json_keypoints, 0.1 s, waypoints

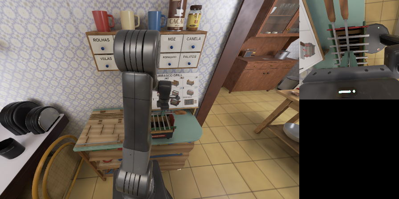R 404 -232 215, 0 0 -100, -99 15 0, 5. Base. Camera -85 -21 749, 77 -18 -61, -23 -97 0
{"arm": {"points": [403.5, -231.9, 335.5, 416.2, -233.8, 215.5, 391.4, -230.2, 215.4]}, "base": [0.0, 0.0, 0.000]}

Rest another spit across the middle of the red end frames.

{"arm": {"points": [403.4, -232.4, 332.0, 413.3, -233.8, 212.0, 393.5, -230.9, 212.0]}, "base": [0.1, 0.4, 0.001]}
